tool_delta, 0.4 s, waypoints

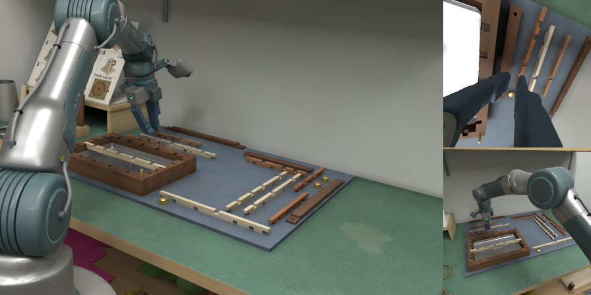R -176 418 1390, 17 96 22, 59 -27 76, 15. Base. Camera 506, 2 32 95, 100 -6 0

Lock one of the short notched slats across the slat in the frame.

R535525537499500502500 B500500500
